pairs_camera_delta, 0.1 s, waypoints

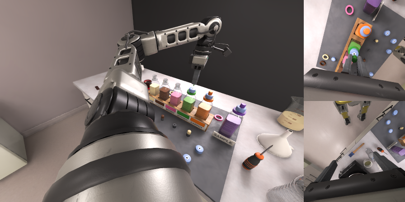R 308 109 -8, 0 80 60, -28 -58 77, 110. L 205 -96 502, 0 80 60, -49 52 -70, 15. Base. Head 74 37. Camera 463, 0 -80 -60

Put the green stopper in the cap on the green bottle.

R: position x=-1 y=+0 z=+1 | L: position x=-1 y=+8 z=+8 grip=-15 | base forward=+0 left=+0 turn_left=+0.0 | head pan=-0.1 tilt=+0.0
